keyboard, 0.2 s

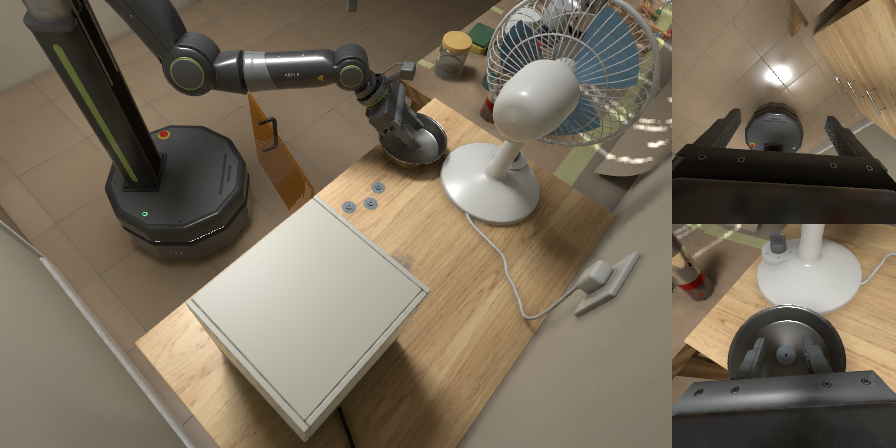R 210 654 616, 73 67 -14, -18 0 -98, 46. L 68 549 952, 0 100 0, 3 0 -100, 110. Camera 705, 5 86 51, 100 -6 0

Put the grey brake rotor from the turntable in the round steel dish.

R> a12 r38 w2 z17
